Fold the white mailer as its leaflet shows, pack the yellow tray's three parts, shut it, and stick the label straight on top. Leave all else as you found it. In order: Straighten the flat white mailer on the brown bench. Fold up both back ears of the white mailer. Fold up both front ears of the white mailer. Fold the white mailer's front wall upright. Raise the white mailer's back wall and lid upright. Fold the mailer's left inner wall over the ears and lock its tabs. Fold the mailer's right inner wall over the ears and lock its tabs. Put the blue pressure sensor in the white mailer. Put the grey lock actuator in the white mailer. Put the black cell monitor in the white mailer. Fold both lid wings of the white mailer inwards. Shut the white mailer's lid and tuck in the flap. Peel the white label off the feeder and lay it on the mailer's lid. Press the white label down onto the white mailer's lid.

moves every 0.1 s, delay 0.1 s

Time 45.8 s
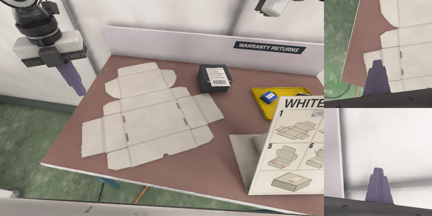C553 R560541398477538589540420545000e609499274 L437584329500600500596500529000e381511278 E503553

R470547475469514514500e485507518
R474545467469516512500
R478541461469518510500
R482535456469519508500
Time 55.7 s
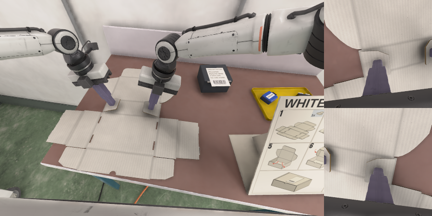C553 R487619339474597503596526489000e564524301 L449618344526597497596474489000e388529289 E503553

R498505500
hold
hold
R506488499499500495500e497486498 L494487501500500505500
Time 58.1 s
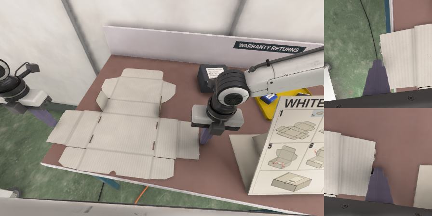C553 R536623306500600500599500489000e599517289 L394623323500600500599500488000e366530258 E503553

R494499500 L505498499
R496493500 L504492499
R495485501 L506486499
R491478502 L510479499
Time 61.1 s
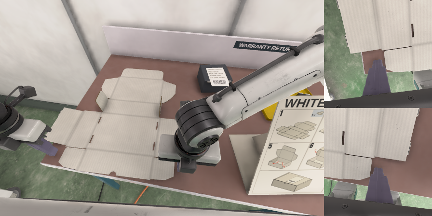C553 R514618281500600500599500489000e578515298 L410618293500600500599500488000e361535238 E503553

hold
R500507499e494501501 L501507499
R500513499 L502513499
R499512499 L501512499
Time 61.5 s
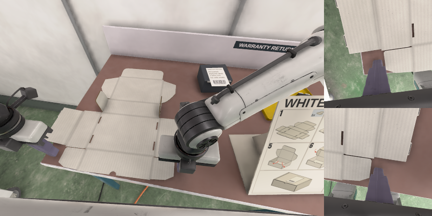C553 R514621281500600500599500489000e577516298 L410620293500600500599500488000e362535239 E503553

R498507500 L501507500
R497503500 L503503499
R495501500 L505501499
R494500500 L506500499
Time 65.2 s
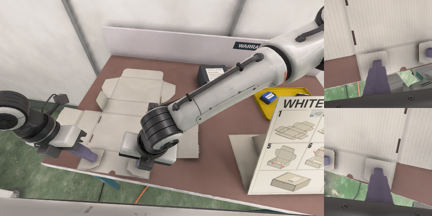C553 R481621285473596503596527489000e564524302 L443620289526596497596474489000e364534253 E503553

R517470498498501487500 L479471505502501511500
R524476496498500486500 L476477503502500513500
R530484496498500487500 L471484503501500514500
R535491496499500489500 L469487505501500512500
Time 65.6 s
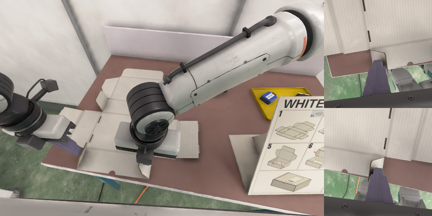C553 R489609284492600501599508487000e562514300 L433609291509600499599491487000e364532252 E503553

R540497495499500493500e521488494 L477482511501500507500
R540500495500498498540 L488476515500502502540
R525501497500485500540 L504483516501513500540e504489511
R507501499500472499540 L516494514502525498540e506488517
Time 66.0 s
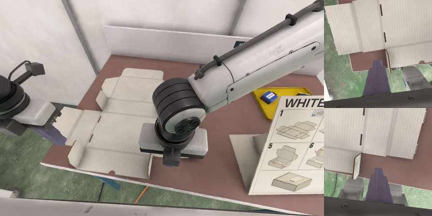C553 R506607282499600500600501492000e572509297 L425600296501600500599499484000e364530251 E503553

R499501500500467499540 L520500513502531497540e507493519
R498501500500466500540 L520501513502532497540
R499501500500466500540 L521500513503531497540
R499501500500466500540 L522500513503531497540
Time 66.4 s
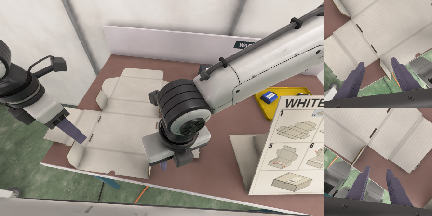C553 R506607282500600500591500541050e574510297 L434600302505600502580497441076e367526259 E503553

R498501500500466500529 L521500512503531497530
R499501500500466499500 L520500512502531496500
R499501500500466499500e498500501 L521499512502531496500
R499501499500466500500 L521500512503531497500
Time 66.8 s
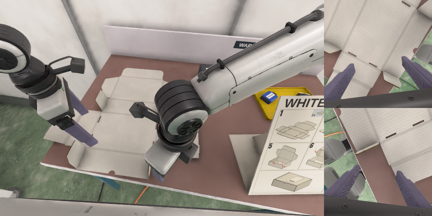C553 R506608282500600500558500581090e573513298 L443600307512599501544496410116e371525267 E503553

R499501499500467500500 L523501512503531496500e513496519
R498502500500469500500 L526503512503530494500e514498519
R490506502500480500500 L535509510503524491500e512504518
R482510503 L543516508502517488500e513510519
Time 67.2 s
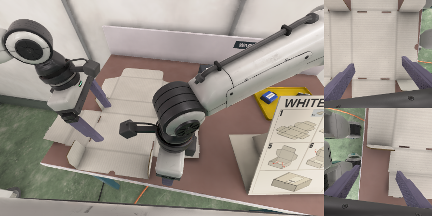C553 R504609282500600500515500599090e573514298 L455601313519598498499499400116e376524276 E503553

R478513502 L546521506500509486500e513516518
R478513502 L545524504499502486500e513520516
R478512503 L540530501499499489500e513519515
R480511503 L532533500499499492500
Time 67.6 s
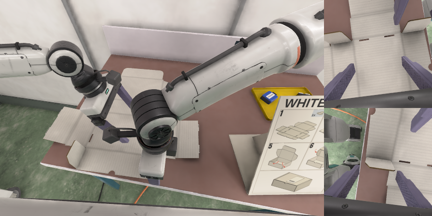C553 R495614283501600500512500599090e563517300 L474610315537593495487500401116e383530284 E503553

R488507502 L518526499
R496503500 L506516499
L501511500
R500500501 L500510500
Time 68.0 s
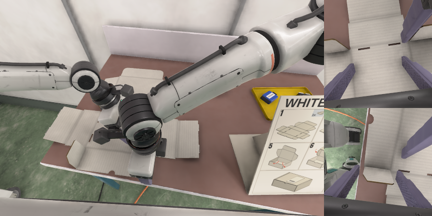C553 R490616283500600500512500599090e557520301 L481620315542591495487500401115e388537289 E503553

R501498506 L500509499500500500500
R502496510
R501492511
R501489509
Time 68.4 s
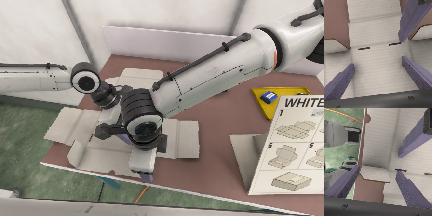C553 R491615287500600500512500599091e559520301 L481620315542590495487500401116e388537289 E503553

R501487510
R502486514
R502485518
R503486522e507491498 L500509499
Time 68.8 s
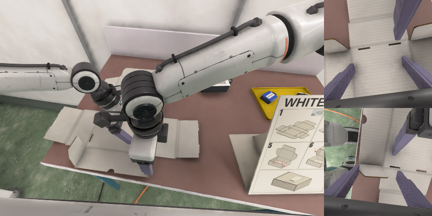C553 R491609290500600499512501599092e561518301 L481620315542590495487500401116e388537289 E503553

R504489525e507491498
R504491528
R504495530
R504500530
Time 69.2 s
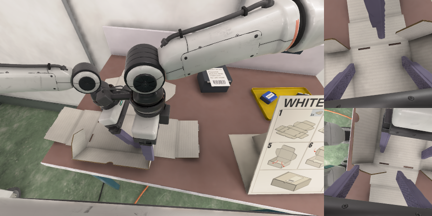C553 R492604298500600498512502599092e564516301 L481621315542590495487500401116e388537289 E503553

R504504529
R504508527
R504511524
R504512520
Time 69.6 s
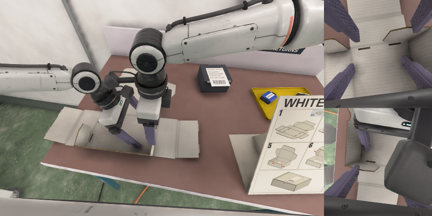C553 R493604309500600498512502599090e566518301 L481621315542591495487500401116e388537289 E503553

R503510513
hold
hold
hold
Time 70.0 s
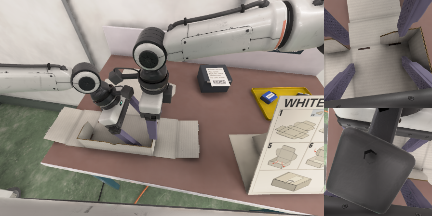C553 R494605313500600499513501599090e566519301 L481621315542590495487500401116e388537289 E503553

L493492499500500500474
L486475498500500500460
L482457499501500500460
L480453496500500500460e481479480
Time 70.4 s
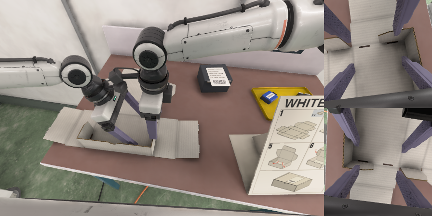C553 R494605313500600499513501599090e566519301 L476610314542591495487500401102e383533284 E503553

R501505499 L481460484500500500460
L485472470500500500463
L491489458
L498505456499500501476
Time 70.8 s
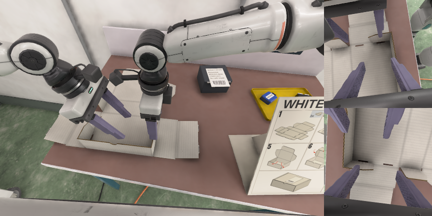C553 R494606313500600499513501599090e566520301 L470598305542590496488501401053e376529276 E503553

L508526470
L517541488499501500490e512512518
L520544496e516512525
L518537499
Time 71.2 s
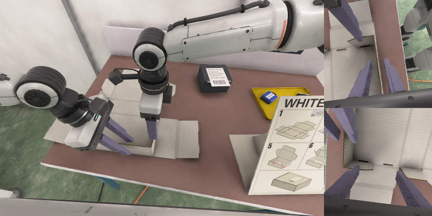C553 R494605313500600499513501599090e566519301 L475610294542591495487500401030e375531275 E503553

L510521499
L503507499
hold
L500500501500500500470
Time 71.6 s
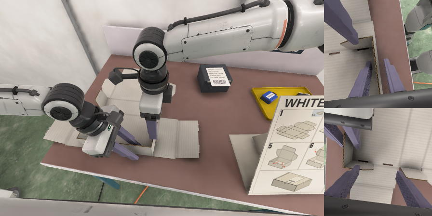C553 R494605313500600499513501599090e566519301 L478618294542591494487500401030e380535281 E503553

hold
hold
hold
hold
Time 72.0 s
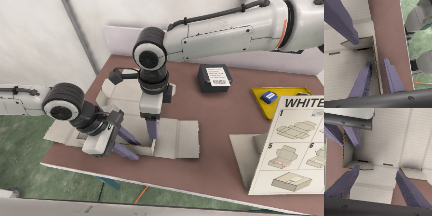C553 R494605313500600499513501599090e566519301 L478618294542591494487500401027e380535281 E503553

hold
R501503502
R503492511e500494499 L500504501
R506482525e502490498 L501507501
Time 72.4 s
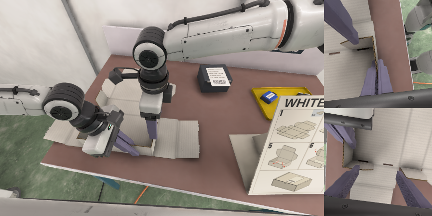C553 R494605314500600499513501599090e566519301 L478618294542591494487499401003e380535281 E503553

R507485539e499495499
R507496548 L501508501500500500500
R506510547
R504521538
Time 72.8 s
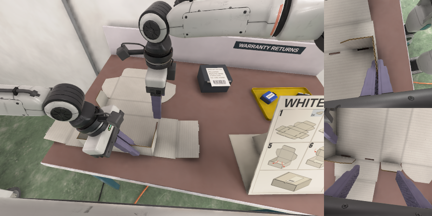C553 R497600332500600500513500599090e565518301 L478618294542591495487500401003e380536281 E503553

R501536522
R498545507e493523502
R498530496e498512501
R499506491e504500500
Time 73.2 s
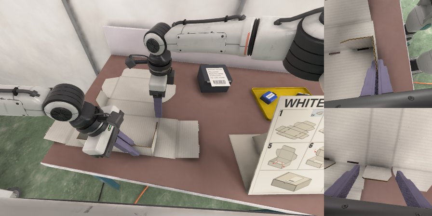C553 R498616339501600500512500599090e560529302 L478618294542591495487500401003e380536281 E503553

R499493491e506493499
R499490492e504490499
R499488492
R498487488
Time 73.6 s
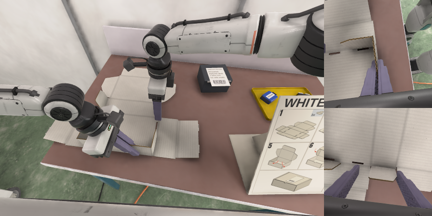C553 R497612335500600501513499599091e562526302 L478618294542591495487500401003e380536281 E503553

R497486483
R497487479
R496490475
R496493473
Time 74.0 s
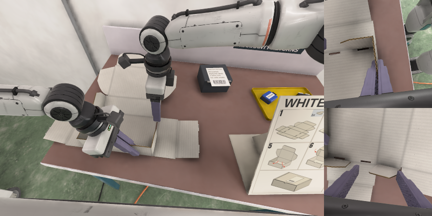C553 R496606330500600503513497599092e564522301 L478618294542591495487500401003e380536281 E503553

R496498471
R496502471
R497506471e500499500
R497510472
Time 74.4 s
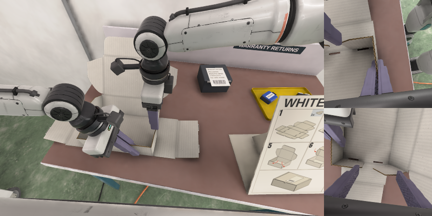C553 R495602320500600504513496599091e566518301 L478618294542591495487500401003e380536282 E503553

R498513475
R498515479
R495513489
R492510497
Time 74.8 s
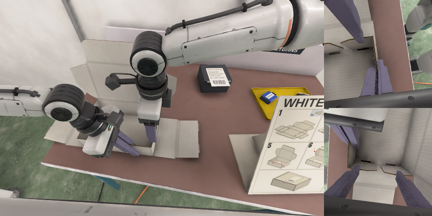C553 R494605311501600503513497599089e565517301 L478618294542591495487501401003e380536282 E503553

R493510498
R497510499
hold
hold
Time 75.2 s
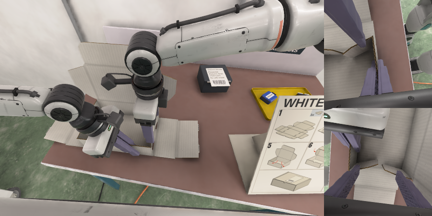C553 R491605310500600502512498599089e563518301 L478618294542591495487501401003e380536282 E503553

hold
hold
L501508501499500500527
hold
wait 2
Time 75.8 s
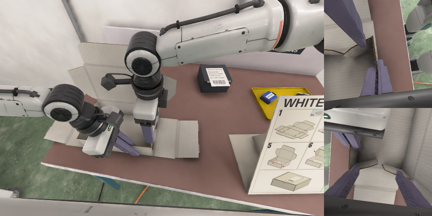C553 R491605310500600502512498599090e563518301 L478619294542591495488501401008e380536282 E503553

hold
hold
L496491501
L487471502
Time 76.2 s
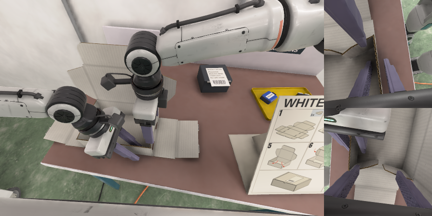C553 R491605310500600501512499599090e563518301 L479620294542591495487500401030e380537282 E503553

L480457504
L478454503
L472461505498495503496
L460476509495486507500
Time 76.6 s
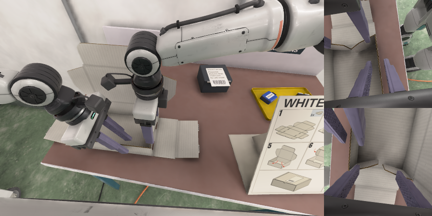C553 R491605310500600501512499599090e563518301 L471604295542591495488500401030e373530273 E503553

L451490511493479510490
L447499513492475511500
L446503514493472511490
L446505516496469511500
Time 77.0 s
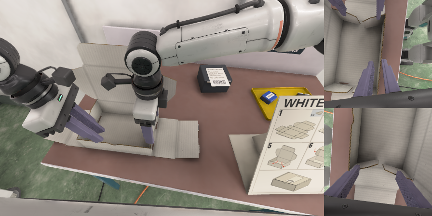C553 R491605310500600501512499599090e563518301 L451597299531595498517492402020e367529260 E503553

L446505517498468510494
L447506518499468509500
L448507517499468509500
L448506516499468508500
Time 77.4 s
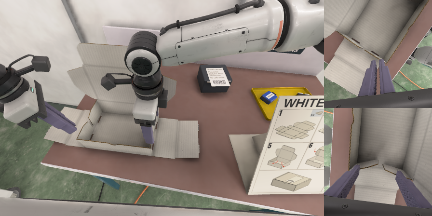C553 R491605310500600501512499599090e563518301 L425599307515599506566494426008e363532248 E503553

L449509515500468507492
L450515513501469505500
L452521511502472502500
L456527508503476499500
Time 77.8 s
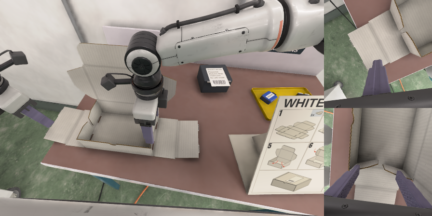C553 R491605310500600501512499599090e563518301 L405603312504599510592501460000e362533242 E503553

L467533505504482498500
L484539503504490499500
L500533502504497500500
L510515500
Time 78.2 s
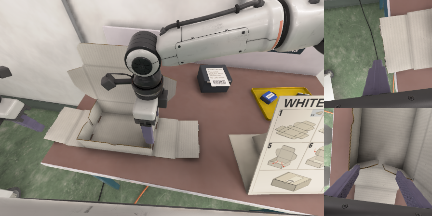C553 R491605310500600501512499599090e563518301 L391617314502599515599500487000e361535236 E503553

L513496499501500500512
L511481499
L514474499499501499540
L516473499499501498540
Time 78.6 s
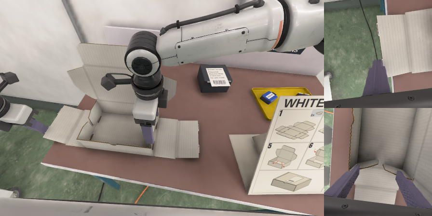C553 R491605310500600501512499599090e563518301 L395617314502598518599501488000e361535236 E503553

L520475498499501496540
L526479498499501494537
L530482498499502492521
L537485497499502489500
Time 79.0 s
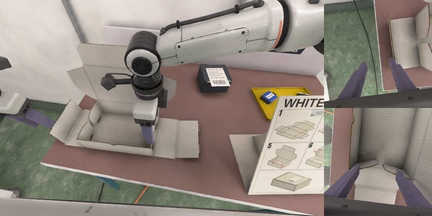C553 R491605310500600501512499599090e563518301 L404604313508598517599494487066e361534237 E503553

L542490496498502488500
L543497496498502489500
L541504496499502491500
L536508497499501494500
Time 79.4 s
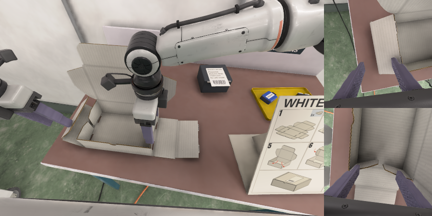C553 R491605310500600501512499599090e563518301 L422601311524596514596478484066e362533241 E503553

Re499504500 L531510497499501498489e503495519
L527510497500500502500
L520509498501499504481
L513510498500499505500
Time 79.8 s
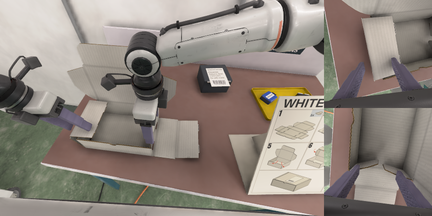C553 R491605310500600501512499599090e563518301 L434604309526596514596477484064e363532248 E503553

L507511499500499507491
L502515500501499508500
L498518500501499510490
L495519501501498512489e511496526
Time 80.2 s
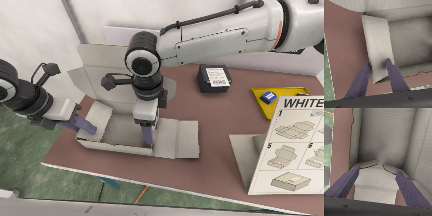C553 R491605310500600501512499599090e563519301 L437609308515598516598487485039e365531257 E503553

L495518501501497514490
L492515502501497515490
L493512501501498512490
L496509501500499507500
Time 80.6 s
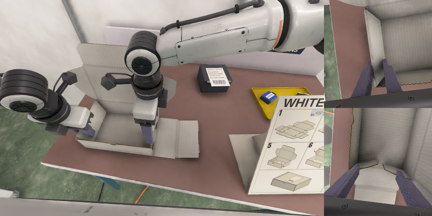C553 R491605310500600501512499599090e563518301 L435614309493598519599509489023e371529270 E503553

hold
hold
L500507500499500500494
hold
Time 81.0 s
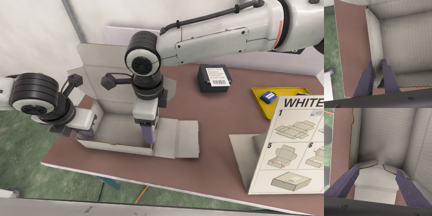C553 R491605310500600501512499599090e563518301 L434615309488597519598514490019e373529273 E503553

hold
hold
hold
hold
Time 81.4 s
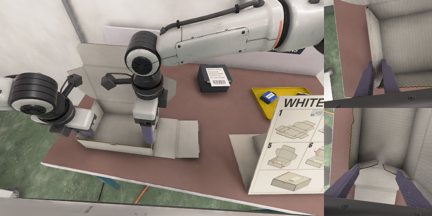C553 R491605310500600501512499599090e563518301 L434615309488597519599514490018e373529272 E503553

hold
hold
hold
hold
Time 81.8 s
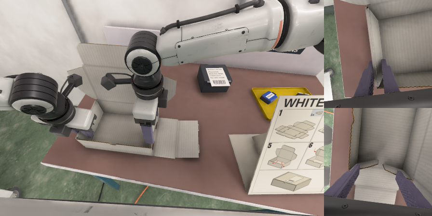C553 R491605310500600501512499599090e563518301 L434615309488597519599514490017e373529272 E503553

hold
hold
hold
R499492501e498494499
